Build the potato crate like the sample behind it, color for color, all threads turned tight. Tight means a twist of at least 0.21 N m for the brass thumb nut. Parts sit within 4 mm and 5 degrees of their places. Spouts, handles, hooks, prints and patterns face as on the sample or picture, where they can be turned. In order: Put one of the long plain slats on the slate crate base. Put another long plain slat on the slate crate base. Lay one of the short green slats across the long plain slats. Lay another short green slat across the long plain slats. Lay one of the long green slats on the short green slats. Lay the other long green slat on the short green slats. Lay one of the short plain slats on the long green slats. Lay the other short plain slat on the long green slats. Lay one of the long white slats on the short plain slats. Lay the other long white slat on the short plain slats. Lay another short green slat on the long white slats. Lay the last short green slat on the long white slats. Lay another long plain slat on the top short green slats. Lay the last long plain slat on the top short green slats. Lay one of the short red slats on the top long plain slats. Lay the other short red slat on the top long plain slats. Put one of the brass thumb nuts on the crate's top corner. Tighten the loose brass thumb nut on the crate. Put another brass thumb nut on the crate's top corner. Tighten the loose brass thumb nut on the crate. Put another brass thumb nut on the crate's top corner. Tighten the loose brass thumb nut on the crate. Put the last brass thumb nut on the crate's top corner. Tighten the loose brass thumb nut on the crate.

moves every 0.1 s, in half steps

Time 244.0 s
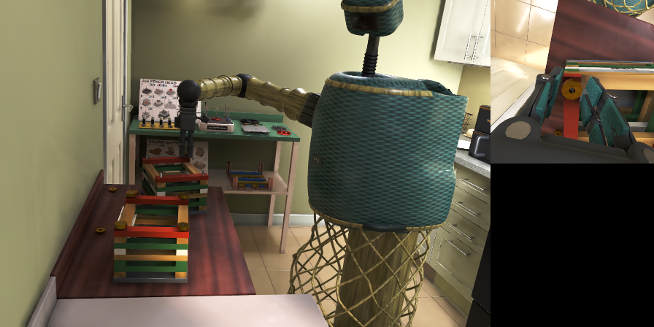C517 R453616658500600500524500403038e504561766

R501500498500406500500
R499500497500442500500
R501498498500480500500
hold
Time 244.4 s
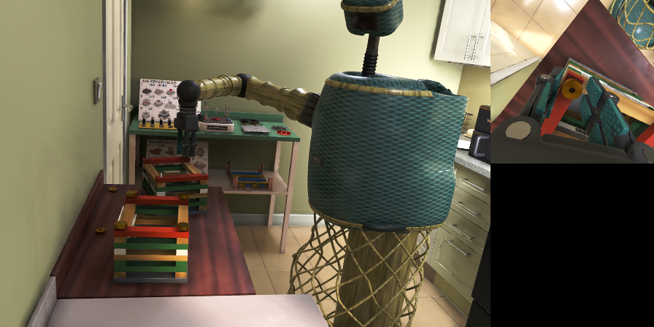C517 R453616658501600500557500418038e504560766

R501498498500500500462
hold
hold
hold
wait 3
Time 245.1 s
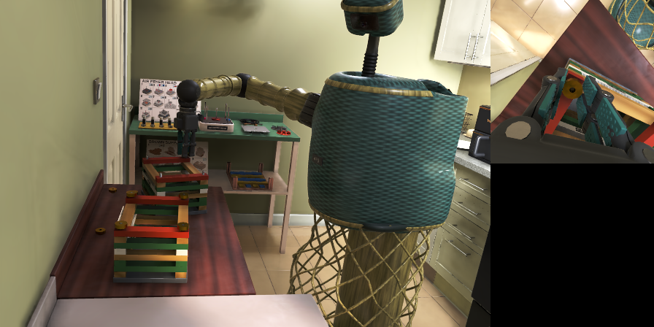C517 R453616658501600500557500418027e504560766

Re502490501
hold
Re502486501
hold
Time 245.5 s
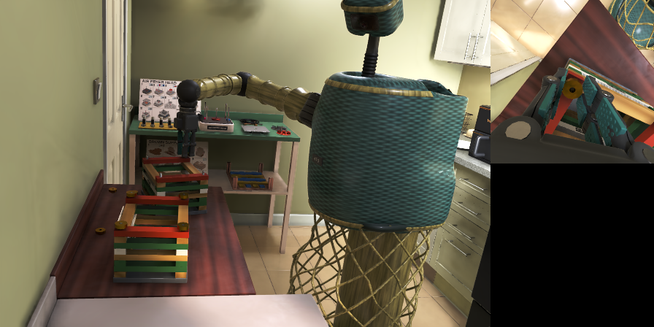C517 R453616658501600500557500418027e504558766

Re502486501
Re501484498
Re501484498
Re501484498
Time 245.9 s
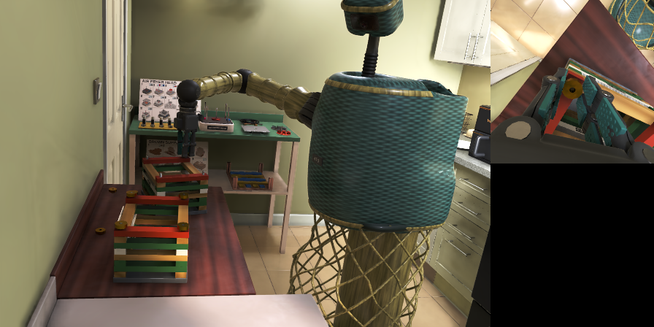C517 R453616658501600500557500418027e505555766

Re501484498
Re504482501
hold
Re501484498
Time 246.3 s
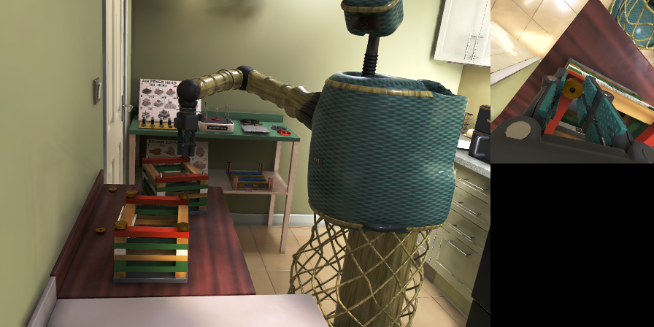C517 R453616658501600500557500418027e505552766

Re503476499
Re501476496
Re501478496
Re503474497
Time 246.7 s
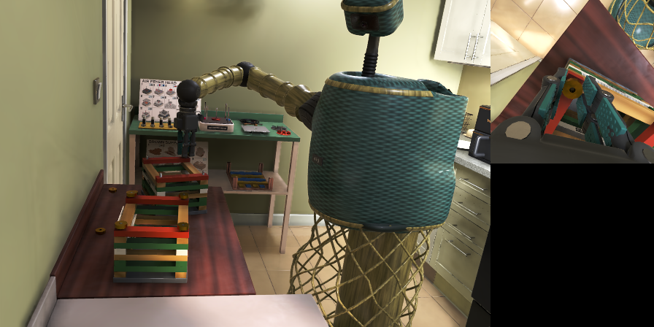C517 R453616658501600500557500418027e505547765

Re503474497
Re501478496
Re502472494
Re503468493
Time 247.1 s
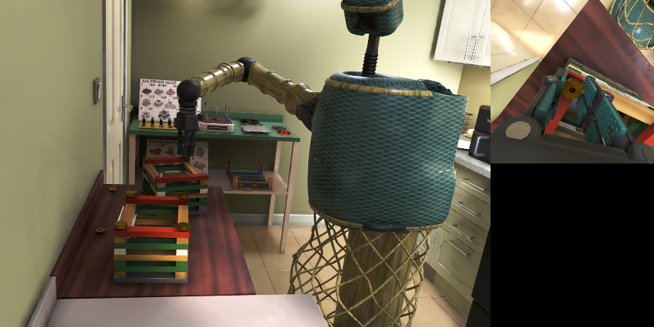C517 R453616658501600500557500418027e506541764

Re503466493
Re503466493
Re504460491
Re504458489
